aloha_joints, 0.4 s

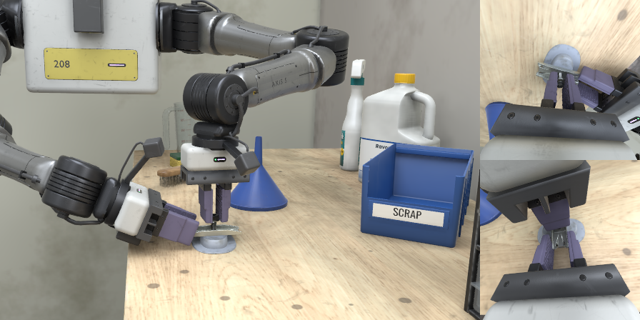R joints 55 -6 -66 48 111 -49 103, 565 219 27, -9 91 -39, 99 10 0, 27. L joints 78 45 -93 92 81 -79 60, 560 261 49, 1 0 -100, 21 -98 0, 13. Torso joints 362. Camera 1316 222 277, -98 10 -19, 10 99 2
[1.358, 0.784, -1.615, 1.598, 1.412, -1.376, 1.042, 0.14, 0.958, -0.109, -1.154, 0.830, 1.931, -0.853, 1.803, 0.28, 0.362]

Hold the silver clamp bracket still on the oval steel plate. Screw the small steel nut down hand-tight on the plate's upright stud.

[1.389, 0.778, -1.677, 1.593, 1.435, -1.348, 0.051, 0.10, 0.957, -0.106, -1.155, 0.838, 1.929, -0.850, 1.808, 0.23, 0.361]
